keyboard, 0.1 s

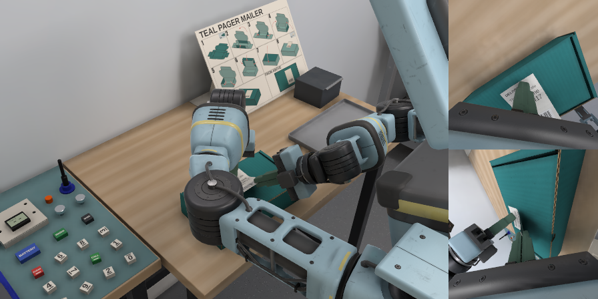R 90 715 790, -72 59 36, 42 79 -45, 0. L 26 743 852, 7 100 6, 99 -7 -10, 0. Base. Camera 824, 0 62 79, 100 -1 0

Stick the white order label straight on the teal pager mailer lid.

R> x1 L> r2
